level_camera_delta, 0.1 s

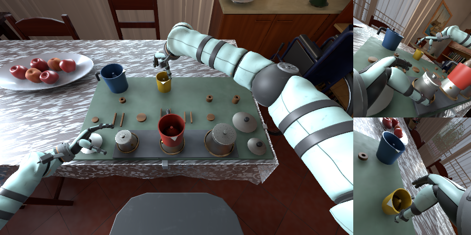R -58 439 499, 0 100 -1, -65 0 76, 81, tips 13 -9 103, 18 89 104, 3 89 105. L -244 494 214, 98 21 1, 1 -1 -100, 81, tips 13 11 103, 18 -90 104, 3 -90 105. Head 0 49. Camera 1319, 0 85 52, 100 0 0

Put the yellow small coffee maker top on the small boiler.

R500504500t500501500i500498501m500498500 L500500500t500500500i500500500m500500500
